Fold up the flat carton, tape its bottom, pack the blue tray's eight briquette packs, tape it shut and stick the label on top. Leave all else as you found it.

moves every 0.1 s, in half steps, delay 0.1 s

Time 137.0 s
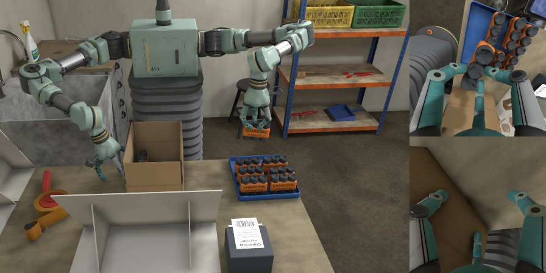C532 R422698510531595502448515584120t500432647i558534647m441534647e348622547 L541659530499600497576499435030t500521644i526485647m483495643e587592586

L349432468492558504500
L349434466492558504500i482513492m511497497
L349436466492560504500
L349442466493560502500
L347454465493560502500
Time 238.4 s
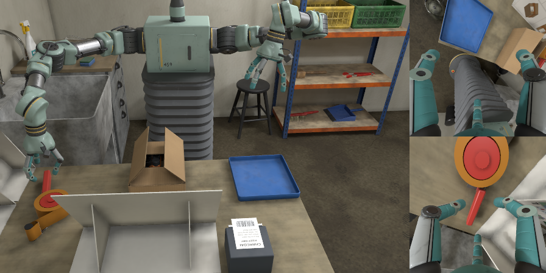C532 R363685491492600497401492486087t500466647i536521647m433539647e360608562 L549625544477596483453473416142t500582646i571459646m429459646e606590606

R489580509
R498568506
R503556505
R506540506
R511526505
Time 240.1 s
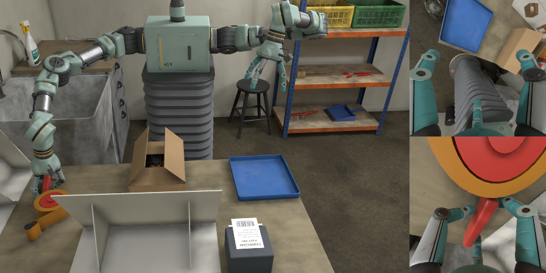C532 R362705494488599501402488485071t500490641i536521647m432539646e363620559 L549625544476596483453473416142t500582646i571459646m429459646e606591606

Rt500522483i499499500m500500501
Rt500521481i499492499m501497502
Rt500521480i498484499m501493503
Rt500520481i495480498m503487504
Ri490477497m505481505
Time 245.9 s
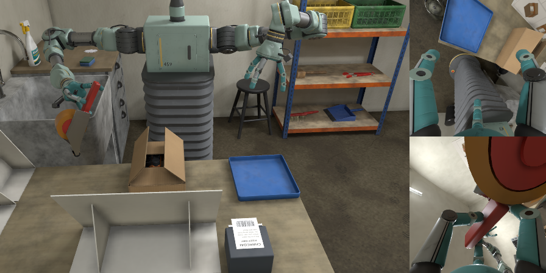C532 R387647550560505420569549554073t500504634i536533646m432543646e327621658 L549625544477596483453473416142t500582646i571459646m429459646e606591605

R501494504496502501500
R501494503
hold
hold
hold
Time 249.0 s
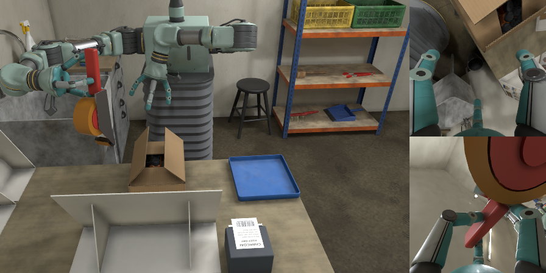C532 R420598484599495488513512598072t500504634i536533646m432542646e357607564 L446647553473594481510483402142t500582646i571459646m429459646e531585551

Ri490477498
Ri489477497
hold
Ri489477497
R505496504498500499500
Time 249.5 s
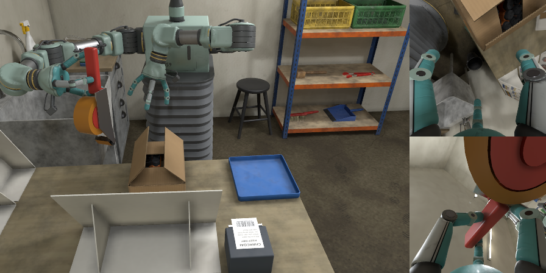C532 R420598484599495488513512598072t500504634i536533646m432542646e359606562 L446647554473594481510483402142t500582646i571459646m429459646e530585550

L505498504
R506496506
R506496506500500500500
hold
hold
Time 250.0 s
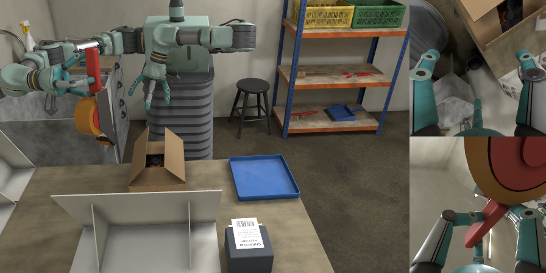C532 R421598484599494488513512598072t500504634i536533646m432542646e359607562 L446647554473594481510483402142t500582646i571459646m429459646e530585550

hold
B501499503
R503494505 B504494515
B509488532
B514481548
B518477560
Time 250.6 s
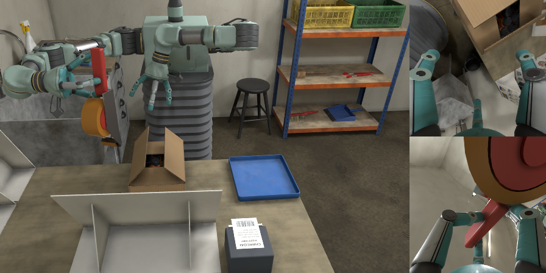C532 R428597480600494494507512599072t500504634i536533646m432542646e361607556 L449646551474594479516483403142t500582646i571459646m429459646e532585551

B520475567
B520475567
B519476562
B515480552
B511486537
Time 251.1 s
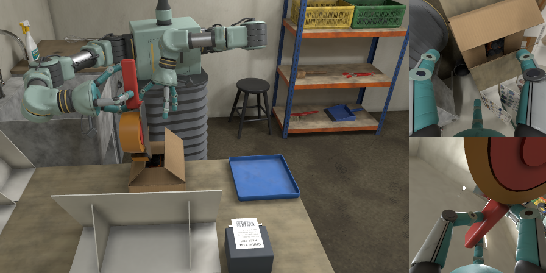C532 R455598462598494517483512598072t500504634i536533646m432542646e372607523 L459647536479594474538483409142t500582646i571459646m429459646e541585557

B505493519
hold
hold
hold
hold
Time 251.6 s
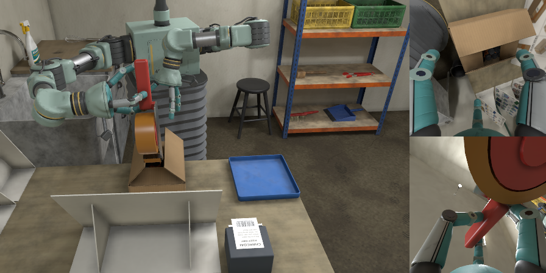C532 R462597461597494522479512597072t500504634i536533646m432542646e377607513 L462647535481594472543483411142t500582646i571459646m429459646e543585560

hold
hold
hold
hold
hold
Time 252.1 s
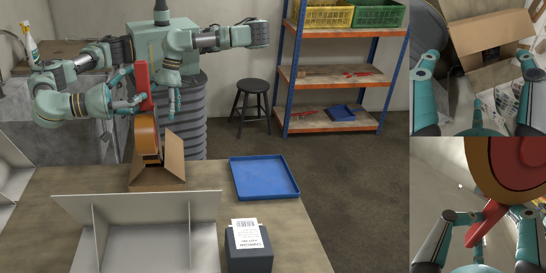C532 R462598460597494522479512597072t500504634i536533646m432542646e377607513 L462647534481594473542483411142t500582646i571459646m429459646e543585560

hold
hold
hold
R510518509499502504500 L502518501
R519544512500502506500 L504542501
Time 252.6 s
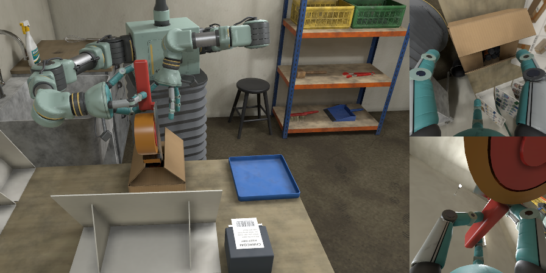C532 R462598460597494522479512597072t500504634i536533646m432542646e377607513 L462647534481594473543483411142t500582646i571459646m429459646e543585560

R522578515500502508500 L504568501500498500500
R521600515502502507500 L504584501
R513612512 L501590503
R507614511 L501590503
R503602509501500503500 L501584504
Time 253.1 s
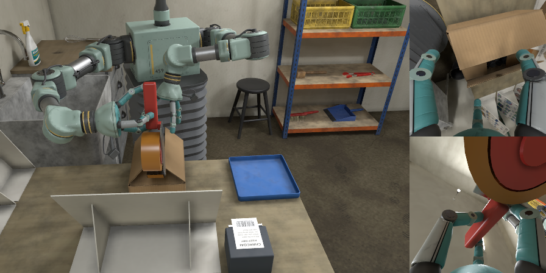C532 R465616462598498520480510597072t500504634i536533646m432542646e375614514 L462662534481594473543483411142t500582646i571459646m429459646e543594557

R500586513 L501580504
R502572515499500502500 L501574504
R501564517 L501572504
R501558517e509532499 L503570505m501501501
R501554517e509526499 L503568505
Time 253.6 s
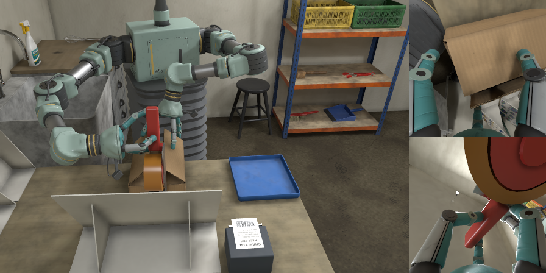C532 R465634464598499520480509597072t500504634i536533646m432542646e375624514 L462678534480594472543483412142t500583646i571459646m426458645e542606555

R499542523504500501500 L503558505t500498501
R500528527508500500500 L503546503t500496502m507502504
R498514527516502501500 Lm510502504
R497504522523506501500 L505522504t500494502m512502505
R497498518529508501500 Lm513502505
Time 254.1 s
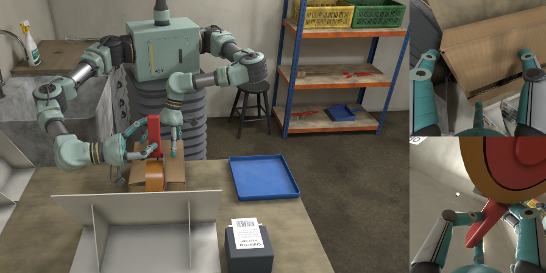C532 R465641467598498520480504598071t500503634i536530647m433544646e373628516 L462685534479593471543482411142t500585646i571459646m422458644e542613554

R497496516534510500500i499488500 Lt500494502m514502505
R498494514534510500500i498482499m503484504 Lm515503506
R500492513529508501500i495480497m501483503 Lt500493503m516503506
R499486516518504502500i491478496m498482503 Lm517503506
R499480523508500500500t500522478i489479495m495482502 Lt500492503m518504506
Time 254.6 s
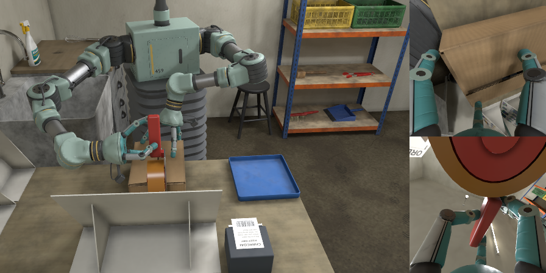C532 R464641469599495512487488598067t500499637i540521647m440550646e366628519 L462686534479593470543482412142t500584646i571459646m424458644e542614554

R501470532498500499500i488481496m493484502 Lt500492503m519504506
R500464542490498499500
R500460548485498500500 Lt500491504m520505507
R499460552482498498500 Lm520505507
R500464554479498500500 Lm521506507
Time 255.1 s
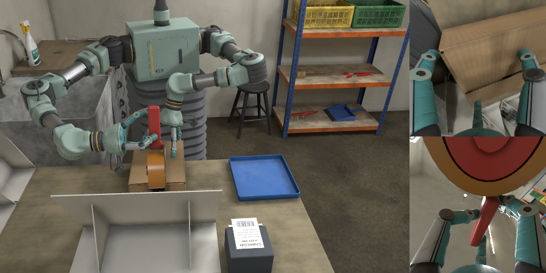C532 R463636475599496512487497599068t500497638i540520646m439550646e361626521 L462686534479593470544482412142t500584646i571459646m426457645e542614554

R499466556477496499500 Lt500490503m521506507
R502472555475492501500 Lm522506507
R502476553472490502500 Lt500490503m522507507
R503480551472488502500e490486505 Lt500490503
R502486549470488503500e490484505 Lm522508506
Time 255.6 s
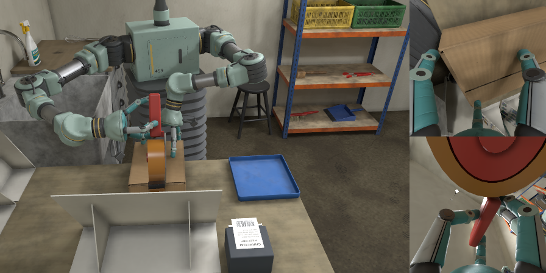C532 R463631485599498517484517597068t500498637i539521647m438548646e355624524 L462686533479593470544481412142t500583646i571459646m427457646e542614554

R503492551470490503500e490488505 Lt500489503m523508506
R503496551468492503500e487494508
R502500547473494500500e484498512 Lt500489504
R502500540477496499500 Lm522508506
Ri497491499m500488502 Lt500488504
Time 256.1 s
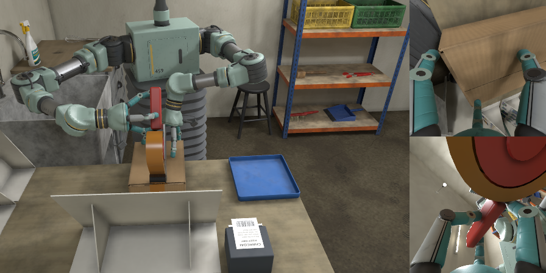C532 R463630494597504522478538590069t500501634i537526647m434546646e352622526 L462686534479593470544482412142t500583646i571459646m428458646e542614554

R502500513494500500500i496485498 Lm522508507
Rt500519482i494480497m501487503
Ri490477496m502487503 Lt500488504
Ri489477496m503487503 Lt500488504m523509506
hold
R500500508499500502500
R498504520496498501500 Lt500488504
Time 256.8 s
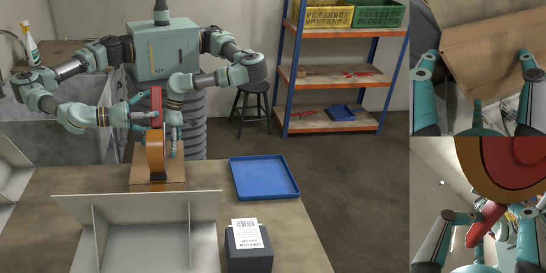C532 R463631497597504522478542588071t500503634i536529647m433545646e351622527 L462685534478593470544482412142t500583646i571459646m429458647e542614555

R496508539489498501500 Lt500487504
R494512559483496501500
R492514573481496500500 Lm522509506
R490514579481496500500
R493512575485498500500 L506512506
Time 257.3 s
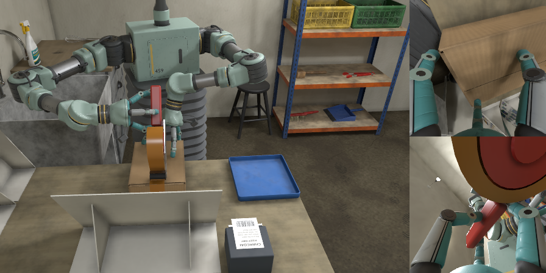C532 R462633504597506523477550583070t500502634i536528647m433546646e347622530 L462685534478593470544482412142t500582646i571459646m429459647e542614555

R496508568 L508506507
R497506551496500501500 L510492509
R500502534 L513472510e504466501
R500500519 L523462513506508495500m518507505
L534458513504524495500t500497501m512504503
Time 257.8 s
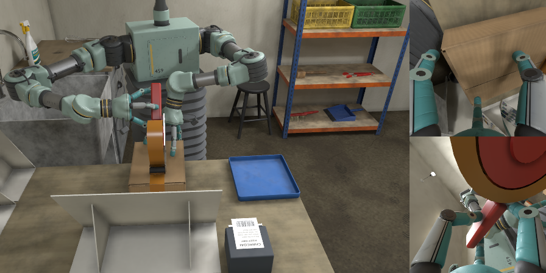C532 R460635516597508523477557579070t500502634i536528647m434546646e342623535 L462684534479593471543483412137t500574649i571459646m437463650e543612555

L546466514504544495500t500508498m497498499
L557478518504564495500t500511497m484494496
L561490513504576495500t500509497m482493495
L558498501503584497500
L552502487503586497500t500502499m494497497
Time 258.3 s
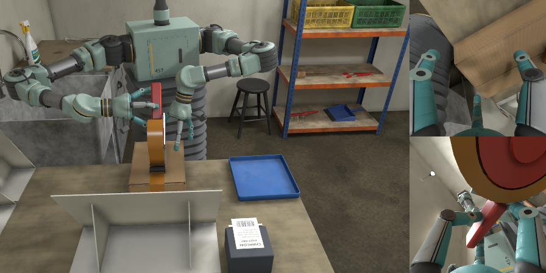C532 R461635517597508523476557578070t500502634i536528647m434546646e341623536 L471679537475595481514484402142t500580648i571459646m435462649e553605560

L547506477501586496500
L539510475501580496500
L532516477501568498500
L522522484501550498500
R503498505 L513530492
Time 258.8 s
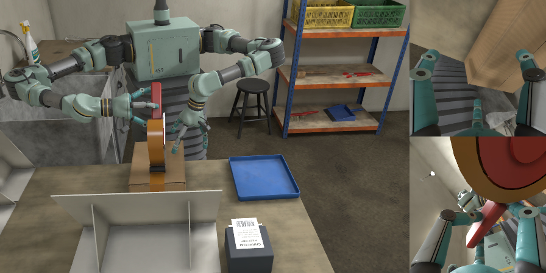C532 R460635517597508523476557578070t500502634i536528647m434546646e341622536 L480681533472596498458486410142t500582647i571459646m430459647e558604564

R502500515502500501500 L507530498
R499500531 L504524501498504499500
R498500547500500500500 L501514503
R496500560
R497500558 Lt500498501
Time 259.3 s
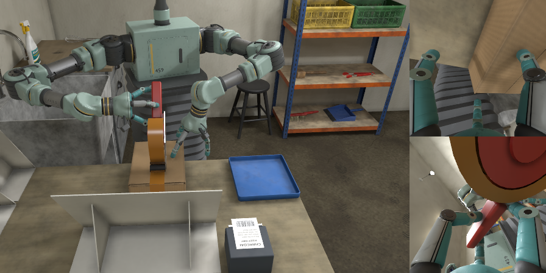C532 R460635521597508523476558578070t500502634i536528647m434547646e340623537 L482685532471596500447484417142t500583646i571459646m429459647e558606563

R495500549502498501500
R498500535 Lt500497501
hold
R501498511502500501500 Lt500497501
hold
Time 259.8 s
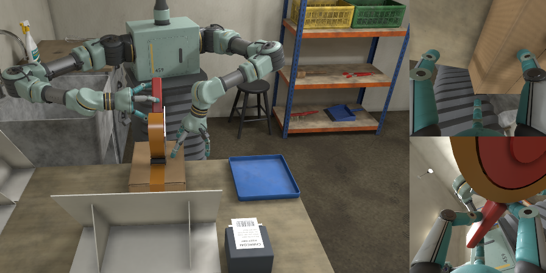C532 R459635530597508524476559577070t500502634i536528647m434546646e337622540 L482685532471596499447483417142t500583646i571459646m429459647e558607563

Lt500496502
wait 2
Lt500496502
R501500498 L500508500 B499501499
R501500496 L501508498t500496502 B497502499
R502500492 L502508494 B496503498
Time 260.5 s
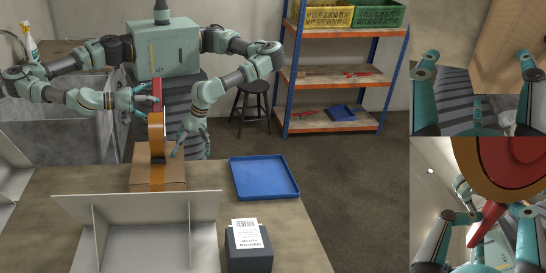C532 R459635530597508523476559577070t500502634i536528647m434546646e337622541 L482685532471596499447483417142t500583646i571459646m429459647e558607564

R502498492502498501500 L500508494 B496503498
R502498488 L500506492506498495500t500495502 B495503498
R501498484 L500506487t500494502 B494504497
R502498482 L500506485 B493505496
R502498480502498501500 L501508484506498495500t500494502 B492506496
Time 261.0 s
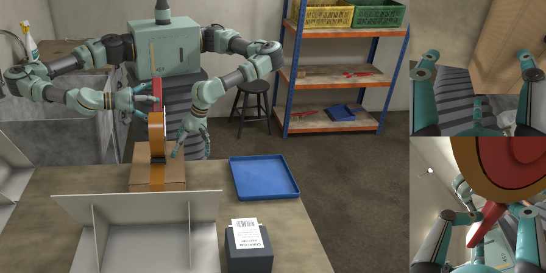C532 R459635530597508523476559577070t500502634i536528647m434546646e338623544 L482685532471596499447483417142t500583646i571459646m429459647e558607565

R503498478 L499508483 B491506496
R501498475 L500508481508498496500t500494502 B490507496
R502498473504498501500 L500506479507498498500 B490507495
R501498471 L499506477505498497500t500493502 B489508495
R502498467504496501500 L499508475505496497500 B488508495
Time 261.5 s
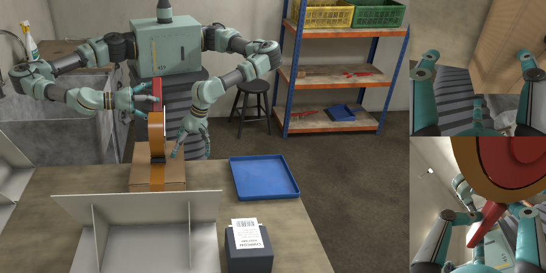C532 R459635531597508523477559577070t500502634i536528647m434546646e340623549 L482685532471596499447483417142t500584646i571459646m429459647e556608568

R502498467e519498479 L500508473t500492502 B488509494
R502498467e522498477 L500506473t500492503 B488509494
R503498463502498501500e522500477 L501506471506498495500 B487509494
R504498461502498501500e524502476 L501506471t500491503 B486510494
R502500461502496501500e524504476 L499506468506496495500t500491503 B486510493
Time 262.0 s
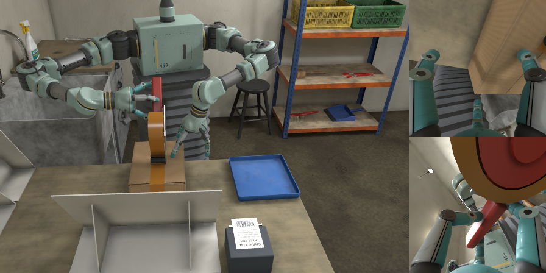C532 R459635531597508523477559578070t500502634i536528647m434546646e343623555 L482685532471596499447483417142t500583646i571459646m429459647e554609572

R502500461e524502476 L501506469 B486510493
R502498461 L499506468505498497500t500490504 B486510493
R502498459502498501500 L499508468505498497500 B486510493
R502498459502496501500 L499508468505498497500 B485510493
R502498459 L499508468506498495500 B485510493
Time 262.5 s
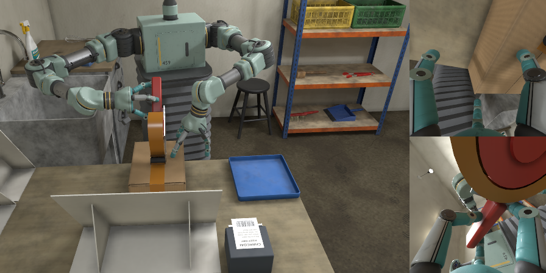C532 R459635531597508523477559577070t500502634i536528647m434546646e348623563 L482685532471596499447483417142t500583646i571459646m429459647e551610576

R502498461 L499508468506498495500 B486511493
R502498461502498501500 L499508468506498495500t500490504 B486510494
R502498459504496501500 L499508468505498497500 B486510494
R502498461 L499508470 B486510494
R502498461502496501500 L499508470505498497500t500490503 B487510493
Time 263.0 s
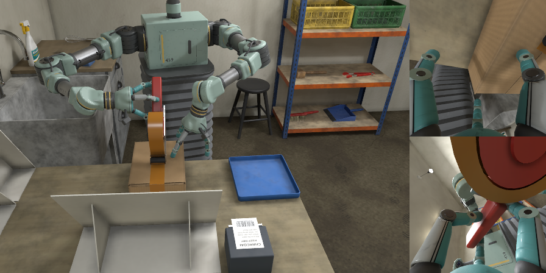C532 R459635531597508523477559577070t500502634i536528647m434546646e354624569 L482685532471596499447483417142t500583647i571459646m429459647e548611581

R503498463 L500508473506498495500 B487509494
R502498465502498501500 L500508473506498495500t500490503 B487509494
R502498467502498501500 L499508475 B488508494
R501498469 L501508477505498497500 B489508494
R501498469502498501500 L498508479 B489508495
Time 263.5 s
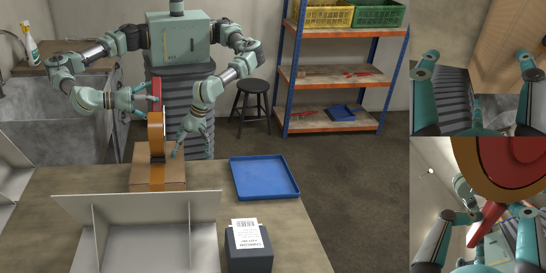C532 R459635531597508523477559577070t500502634i536528647m434546646e360624575 L482685532471596499447483417142t500582647i571459646m429459647e543612585

R503498470 L498510480 B490507495
R504498474501498503500 L499508483506500495500 B491506496
R501498475 L498508485506498495500 B492506496
R501500477502498501500 L498508487 B492506496
R502500482 L499510489t500492502 B493505497
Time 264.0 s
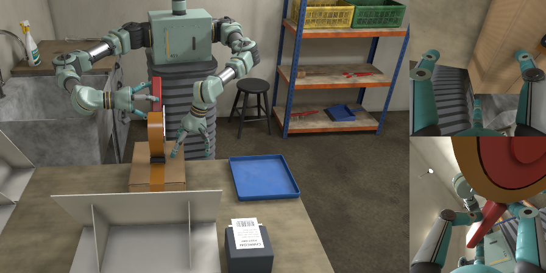C532 R459635531597508523477559577070t500502634i536528647m434546646e367624579 L482685532471596499447483417142t500581647i571459646m429459647e539614589

R501500484 L500510494t500493502 B494504498
R502498486 L499510496 B495503498
R502498488 L501510498t500493502 B496503498
R502498492 L500510500 B497502498
R502498494 L499510502508500496500t500494502
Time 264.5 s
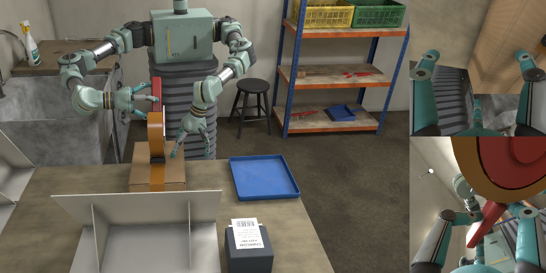C532 R459635531597508523477559577070t500502634i536528647m434546646e371624581 L482685532471596499447483417142t500581647i571459646m429459647e536615591

R501498496502498501500 B499501499
hold
R502500501 Lt500495502
Lt500496502
L500510508
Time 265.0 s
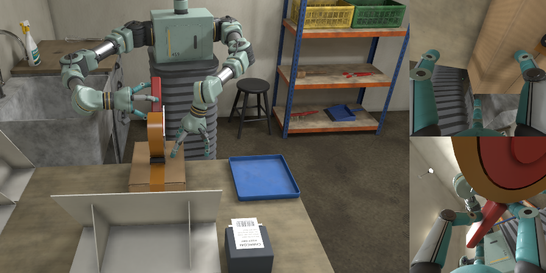C532 R459635530597508523477559577070t500503634i536528647m434546646e372624581 L482685531471596499447483417142t500580647i571459646m429459647e535615591

hold
Lt500497501
hold
Lt500498501
hold
Lt500499500
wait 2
R501496503500500500500 L501498503500500500500t500499501
R501498509 L501502503503500499500
R503500518502502501500 L503506503505502497500
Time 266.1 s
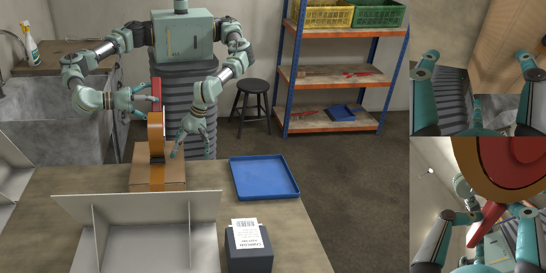C532 R459635530597508523477559577070t500502634i536528647m434546646e372624581 L482685531471596499447483417142t500581647i571459646m429459647e535615591

R502500534 L503508505
R500500552 L504510508506502495500
R497500564 L502510507506500495500
R497500570502500501500 Lt500499500
R496502572 Lt500499500
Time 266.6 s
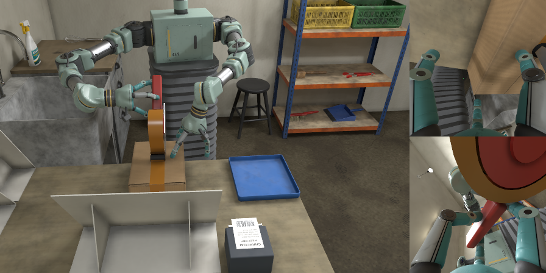C532 R459635537597508522477559577070t500502634i536528647m434546646e366625585 L482685531470596500446483418142t500582647i571459646m429459647e534615591

R496502572
R496500572502500501500
R496500572
R496500572500500500500
R496500572 Lt500498501
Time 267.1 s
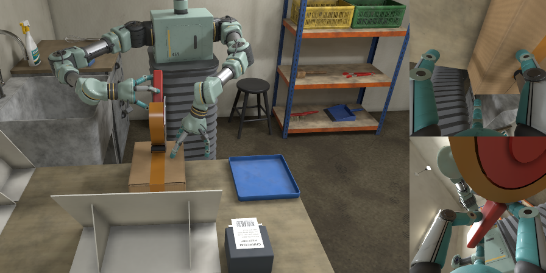C532 R458636551597508522478561576070t500502634i536528647m434547646e356625593 L482685531470596500446483418142t500582646i571459646m429459647e534615591

R496502572e469490532
R497502570e472490531
R497502564499500502500e474492530 Lt500497501
R497502556497500501500
R497506549492498500500 Lt500497502
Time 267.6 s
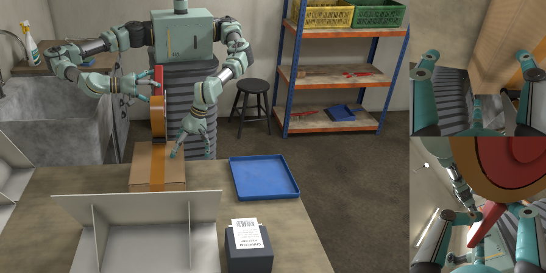C532 R457636565597509521478562575070t500502634i536528647m434547646e348624601 L482685531470596500446483418142t500582646i571459646m429459647e534615591

R499508544485498500500
R500514542475498499500 Lt500496502
R499520544465500498500
R497536556453500496500 Lt500497501
R498554568444500497500
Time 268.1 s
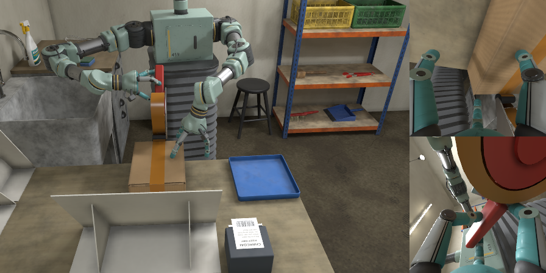C532 R456639575597511521478571567070t500503634i536530647m433544646e344624606 L482685531470595500446483418142t500581647i571459646m429459647e534615591

R495574582436500497500 Lt500498501
R495586591430500495500
R495598591428498495500
R497604585428498496500 Lt500498500
R496614572428498496500 Lt500499500
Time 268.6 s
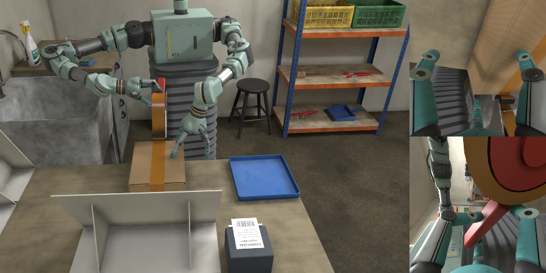C532 R455654590598515515481593531071t500503633i535532646m431541646e339628617 L482685531470595500446483418142t500581647i571459646m429459647e534615591

R496616560428500496500
R496610545438500497500
R498594533448500499500e508548515
R500568521463498499500 Lt500498501
R501546511475498501500
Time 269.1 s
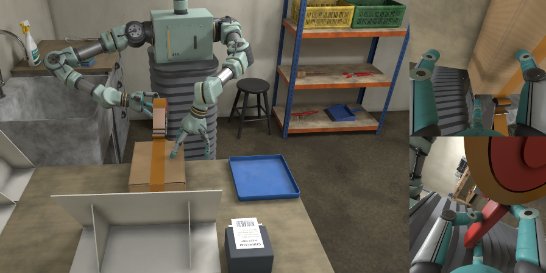C532 R454677601598517507484598488071t500503633i535532646m431541646e338638623 L482685531470596500446483418142t500582646i571459646m429459647e534616591

R502524507
R501510503 Lt500497501
hold
hold
R499496502496500499500
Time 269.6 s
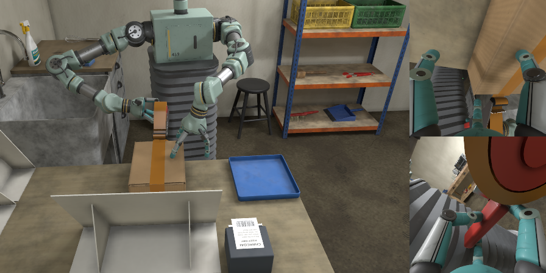C532 R454684603598518506484596478071t500503633i535532646m431541646e339641623 L482685531470596500446483418142t500581647i571459646m429459647e534616591

hold
Lt500497502
R502496501
R502498501 Lt500496502
R503502499
R503506499498500499500 Lt500497501
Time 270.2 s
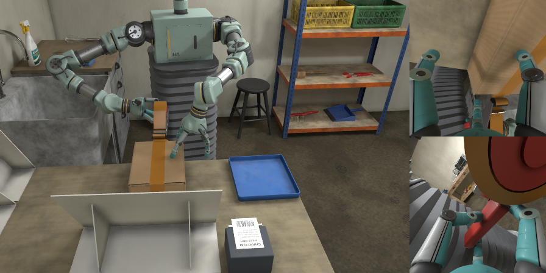C532 R454684603598517506485596477071t500503633i535532646m431541646e339641624 L482685531470596500446483418142t500581647i571459646m429459647e534615591

R503510499501500498500
R503510499
R503510499501500498500 Lt500498501
R501508498
R502504494
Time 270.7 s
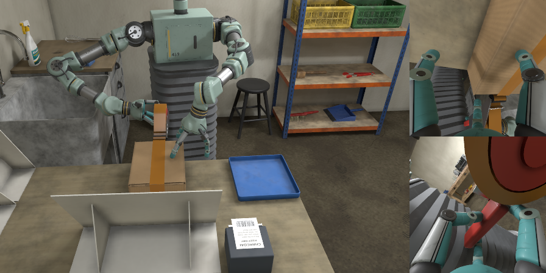C532 R454686602599516507486597479071t500503633i535532646m431541646e340643623 L482685531470595500446483418142t500581647i571459646m429459647e534615591

R501500490 Lt500498500
R502496486 Lt500499500
R502496486
R504496489
R503498490
